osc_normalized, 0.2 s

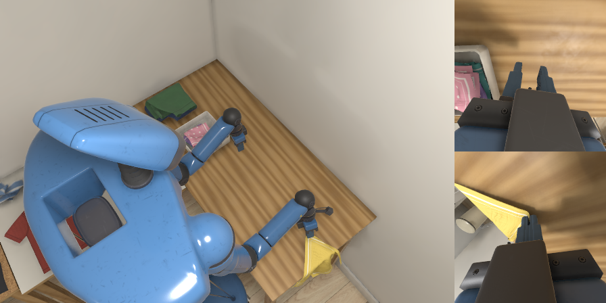R 509 -244 833, -2 -32 -95, 38 87 -31, 2. L 514 240 913, 9 -5 -99, -20 -98 3, 29. Base. Camera -26 -515 2378, 28 44 -85, 80 -60 -5

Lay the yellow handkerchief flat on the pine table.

[0.009, 0.095, 0.004, -0.048, 0.022, 0.038, 1.00, 0.000, 0.000, 0.000, 0.000, 0.000, 0.000, 0.39, 0.000, 0.000, 0.000]
